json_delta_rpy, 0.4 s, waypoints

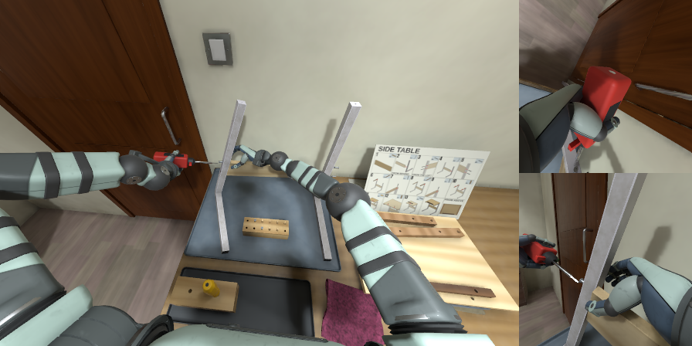R 627 173 215, -20 82 -54, 82 44 36, 49, tips 13 8 104, 18 71 106, 4 70 106, -11 71 102. L 589 363 260, 100 -3 2, -3 -38 93, 11, tips 16 -26 101, 18 -52 104, 4 -46 101, -10 -54 101. Base. Head 6 48. Camera 135 10 700, 67 6 -74, 10 -100 0

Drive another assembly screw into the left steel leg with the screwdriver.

{"right": {"position": {"x": -0.5, "y": -0.7, "z": -0.2}, "grip": 0.62, "thumb": {"thumb_x": 0.2, "thumb_y": -0.3, "thumb_z": 0.0}, "index": {"index_x": -0.3, "index_y": 0.1, "index_z": 0.2}, "middle": {"middle_x": 0.1, "middle_y": -0.4, "middle_z": -0.1}}, "left": {"position": {"x": -1.8, "y": 3.9, "z": 3.6}, "rotation": {"roll": 0.1, "pitch": 0.0, "yaw": 0.0}, "grip": 0.00, "thumb": {"thumb_x": 5.2, "thumb_y": -37.0, "thumb_z": -20.0}, "index": {"index_x": -3.0, "index_y": 34.0, "index_z": -17.0}, "middle": {"middle_x": 0.1, "middle_y": 3.7, "middle_z": -1.7}, "ring": {"ring_x": 0.4, "ring_y": 5.9, "ring_z": -1.7}}, "base": {"forward": 0.3, "left": 0.0, "turn_left": 0.0}}
